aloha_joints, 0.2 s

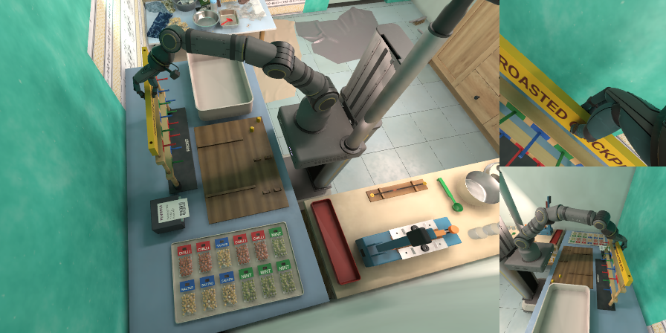R joints -4 41 -32 52 43 54 -27, 673 -70 351, 12 10 -99, 99 1 12, 13, tips 12 26 104, 17 51 105, 2 51 105. Torso joints 540. Base. Camera 492 569 1001, -13 -42 -90, -97 23 3
[-0.069, 0.709, -0.554, 0.905, 0.754, 0.935, -0.465, 0.16, 0.012, 0.026, 0.104, 0.017, 0.051, 0.105, 0.002, 0.051, 0.105, 0.540, 0.000, 0.000, 0.000]

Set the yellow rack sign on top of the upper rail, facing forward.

[-0.074, 0.730, -0.538, 0.952, 0.754, 0.899, -0.494, 0.01, 0.014, 0.047, 0.096, 0.017, 0.039, 0.100, 0.003, 0.043, 0.102, 0.540, 0.000, 0.000, 0.000]
